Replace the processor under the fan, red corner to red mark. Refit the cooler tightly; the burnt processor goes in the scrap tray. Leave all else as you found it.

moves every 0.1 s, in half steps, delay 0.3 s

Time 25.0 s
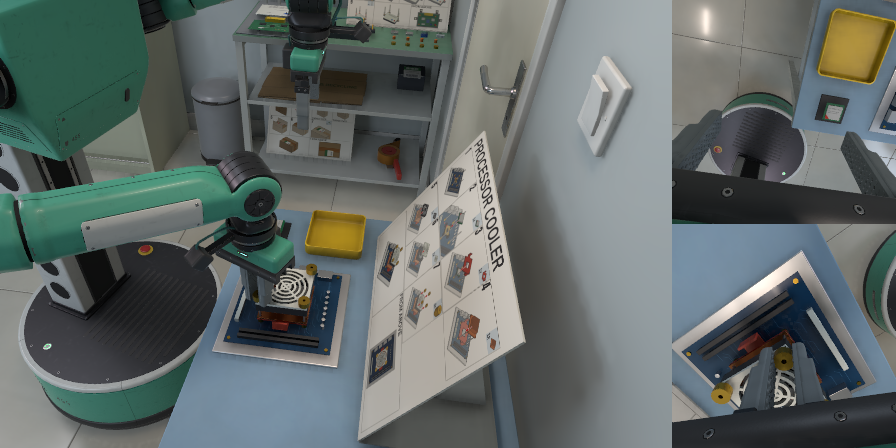C541 R475653379500600500409500541016e392590340 L493616463500600500488500401110e490568556

R499498502501380502500e502500501
R499498502500380500500
R499498502500380500500
R499498502498380501500
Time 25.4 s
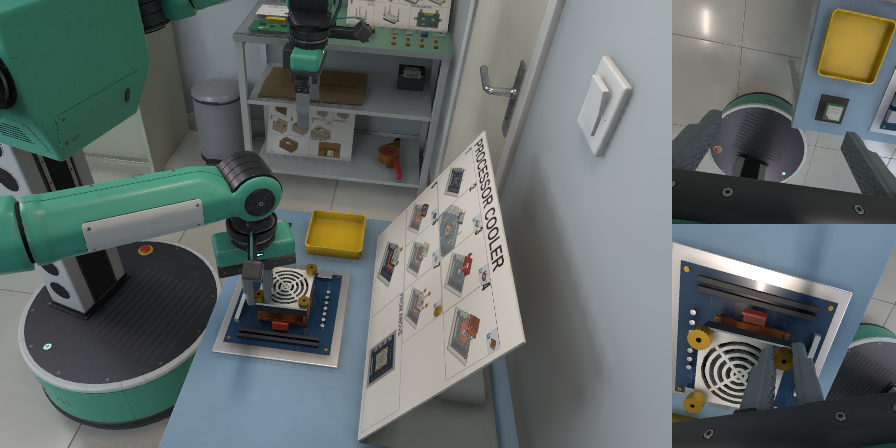C541 R475653379500600500409500458016e392591340 L493616463500600501488500401110e489568556

R499498502499380502500e505500503
R499498502499388502500
R499498502498426501500
hold
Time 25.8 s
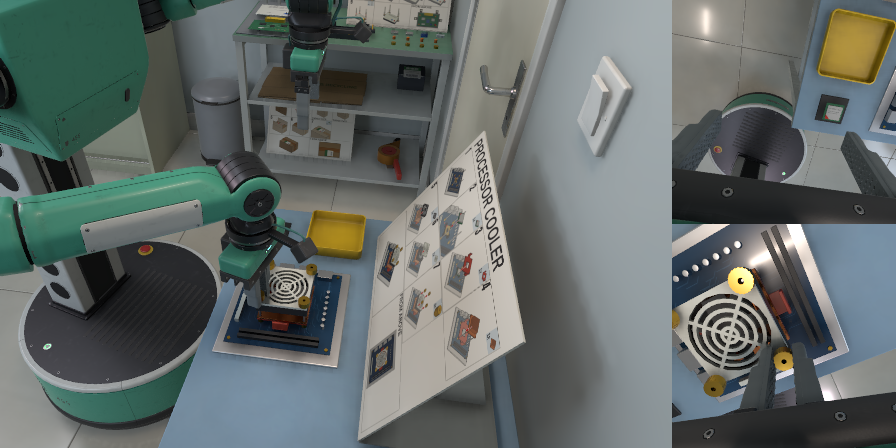C541 R475653379501600500472500404016e391591340 L493616463500600501488500401110e490568556

R499498502500496500500
hold
hold
R499498502500546500511
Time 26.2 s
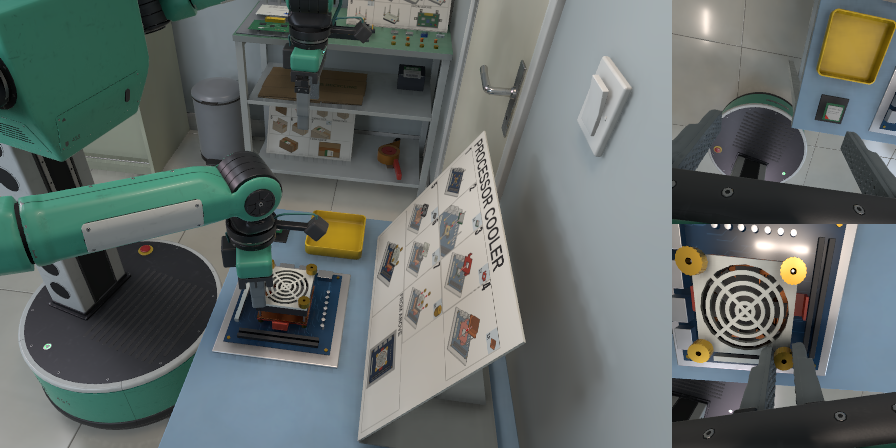C541 R475653379500600500515500401016e392591340 L493616463500600500488500401110e489568556

R499498502499594498500
R498498501499618498500e502496501
R498498501502618499500
R500496500502618499500
R499498502500618500500
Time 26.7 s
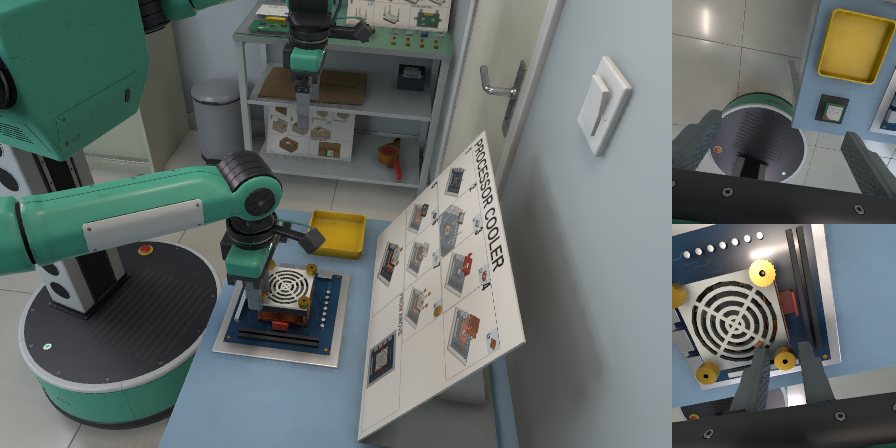C541 R475653379500600500473500404027e392591340 L493616463500600500488500401110e489568556

R499498502499618498500e505496503
R499498502499616498500
R498496501499616498500
R498498501501616498500
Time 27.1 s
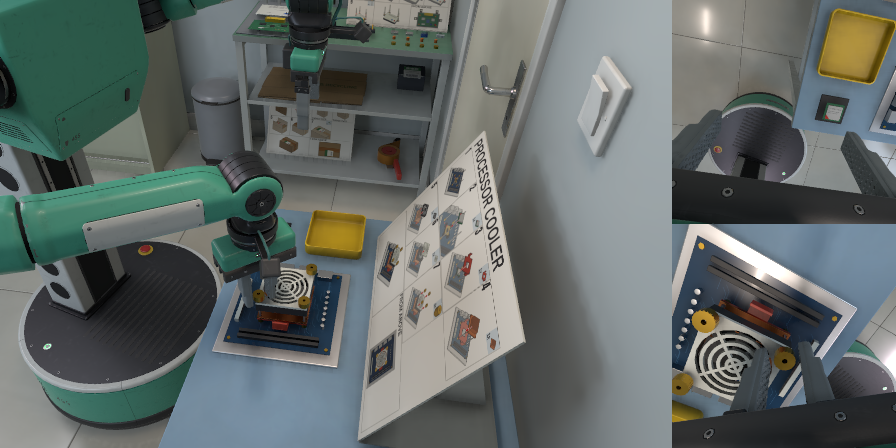C541 R475653379500600500410500457027e392591340 L493616463500600501488500401110e490568556

R498498501501618498500e502498501
R498498501502618499500
R499498502500618500500
R499500502500616500500
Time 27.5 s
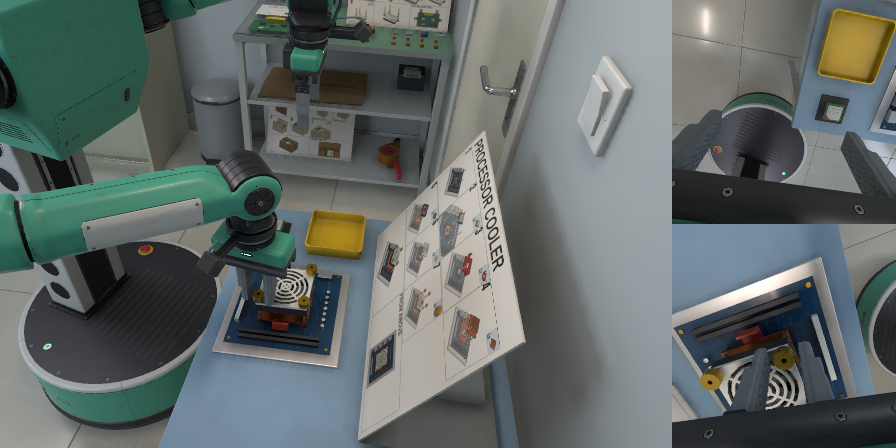C541 R475653379500600500408500538027e392590340 L493616463500600500488500401110e490568556

R501498502499618498500e505496503
R498498501499618498500
R499496502499618498500
R498498501500618500500
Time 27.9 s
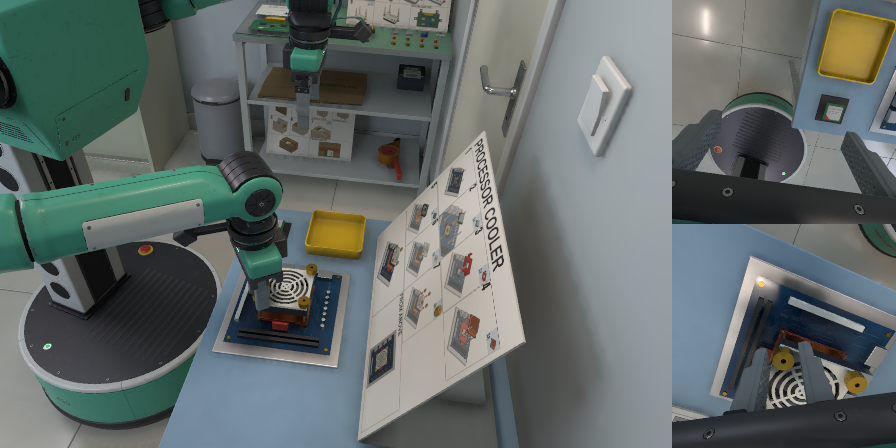C541 R475653379500600500468500595027e392590340 L493616463500600500488500401110e490568556

R498498501500616500500e505498503
R498498501499616498500
R499498502499616498500
R499498502501618498500e505496503
